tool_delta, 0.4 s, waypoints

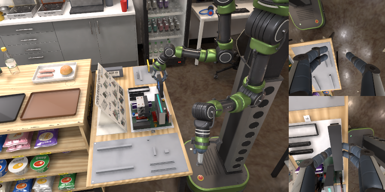R 72 947 1265, 4 100 -1, 99 -4 12, 19, tips 0 -18 145, 12 18 146, -12 18 146. L 207 875 574, 0 100 0, -13 0 -99, 46, tips 0 32 145, 12 -31 146, -12 -31 147. Base. Camera 1068, -3 65 76, 100 4 0

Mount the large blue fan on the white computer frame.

R500500506500500500485t500519492i500482492m500483493 L500500500500500500501t500499500i500500500m500500500 B500500500
